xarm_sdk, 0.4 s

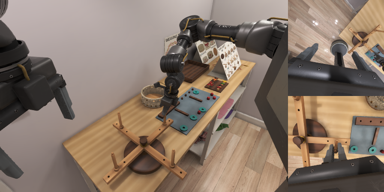R 464 -279 990, 20 -4 -98, -20 -98 0, 13. L 588 236 1352, 0 0 -100, 0 -100 0, 110. Camera 367 357 1552, 25 -78 -58, -96 -28 -5
right.set_servo_cartesian([464.4, -278.8, 990.5, 180.0, -11.7, -11.3])
right.set_gripper_position(100)
left.set_servo_cartesian([587.5, 236.1, 1351.6, 180.0, 0.0, 0.0])
left.set_gripper_position(850)

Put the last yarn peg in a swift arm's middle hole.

right.set_servo_cartesian([464.5, -278.9, 983.4, 180.0, -11.8, -11.2])
right.set_gripper_position(0)
left.set_servo_cartesian([587.4, 235.7, 1351.7, 180.0, 0.0, 0.0])
